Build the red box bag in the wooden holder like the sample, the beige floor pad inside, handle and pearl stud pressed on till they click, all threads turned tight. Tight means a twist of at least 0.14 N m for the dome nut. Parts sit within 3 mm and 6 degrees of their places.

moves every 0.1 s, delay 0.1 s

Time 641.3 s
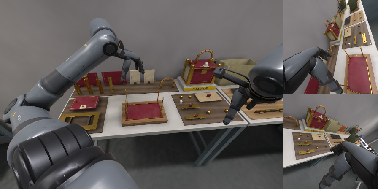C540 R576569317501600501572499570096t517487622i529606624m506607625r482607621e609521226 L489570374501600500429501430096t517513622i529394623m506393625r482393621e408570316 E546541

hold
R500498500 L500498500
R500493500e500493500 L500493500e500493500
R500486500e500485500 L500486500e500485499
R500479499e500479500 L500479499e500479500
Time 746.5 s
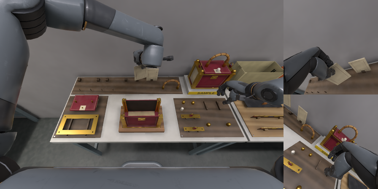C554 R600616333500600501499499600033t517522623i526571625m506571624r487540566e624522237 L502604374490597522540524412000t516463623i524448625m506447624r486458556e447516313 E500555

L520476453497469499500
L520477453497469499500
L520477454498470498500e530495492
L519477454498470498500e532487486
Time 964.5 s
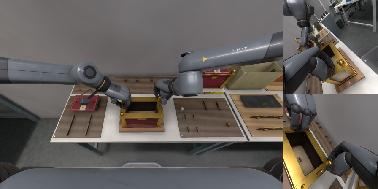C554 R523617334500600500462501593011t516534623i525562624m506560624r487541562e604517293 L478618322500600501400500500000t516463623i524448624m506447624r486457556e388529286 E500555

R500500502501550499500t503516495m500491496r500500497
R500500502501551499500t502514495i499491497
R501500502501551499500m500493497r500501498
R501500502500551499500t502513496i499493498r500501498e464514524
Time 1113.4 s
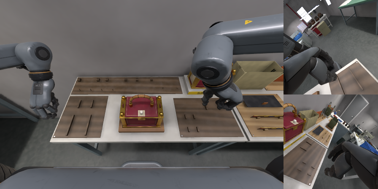C554 R564588307499600501600501493032t516522623i526571625m506571624r487541567e610507274 L408606311499600500499500600032t517477623i526429625m506429625r487459566e378527264 E500555

hold
hold
hold
hold
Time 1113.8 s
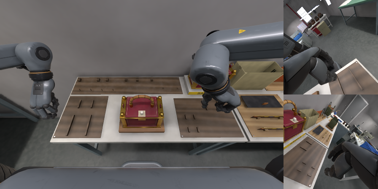C554 R566592307501600501600499493032t516522623i526571625m506571624r487541567e611507275 L408607311499600500499500600032t517477623i526429625m506429625r487459566e378527264 E500555

hold
hold
hold
hold
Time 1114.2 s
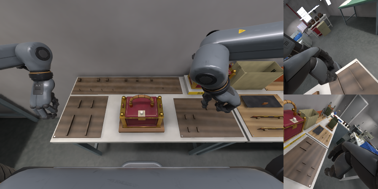C554 R565592307501600501600499493032t516522623i526571625m506571624r487541567e610507276 L408607311499600500499500600032t517477623i526429625m506429625r487459566e378527264 E500555

hold
hold
hold
hold
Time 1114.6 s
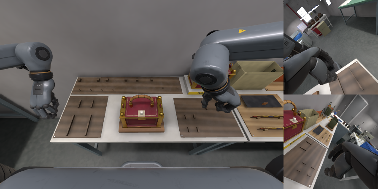C554 R565592307501600501600499493032t516522623i526571625m506571624r487541567e610507276 L408607311499600500499500600032t517477623i526429625m506429625r487459566e378527264 E500555

hold
hold
hold
hold
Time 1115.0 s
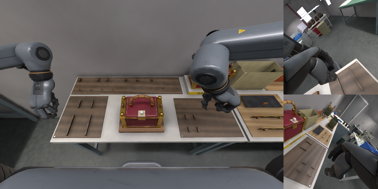C554 R565592307501600501600499493032t516522623i526571625m506571624r487541567e610507276 L408607311499600500499500600032t517477623i526429625m506429625r487459566e378527264 E500555

done
